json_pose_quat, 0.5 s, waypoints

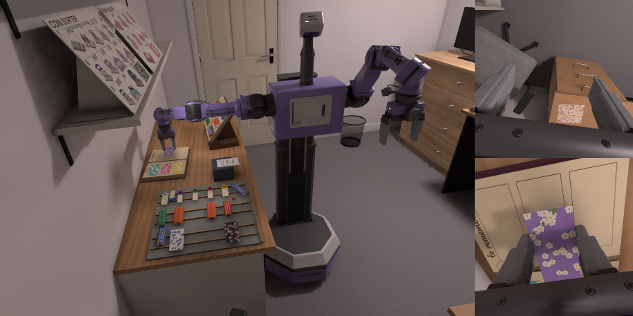R -202 -739 73, 0 1 -100, 3 100 1, 53. L 588 139 410, 0 0 -100, 0 100 0, 94. Base. Camera 1396 -439 884, -86 5 -51, 11 99 -8
{"right": {"position": [-0.202, -0.739, 0.073], "rotation": [0.001, 0.017, 1.000, 0.004], "gripper": 0.053}, "left": {"position": [0.588, 0.139, 0.410], "rotation": [0.000, 0.000, -1.000, 0.000], "gripper": 0.094}, "base": [0.000, 0.000, 0.000]}

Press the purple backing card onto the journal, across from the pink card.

{"right": {"position": [-0.232, -0.746, 0.062], "rotation": [0.001, 0.020, 1.000, 0.000], "gripper": 0.051}}
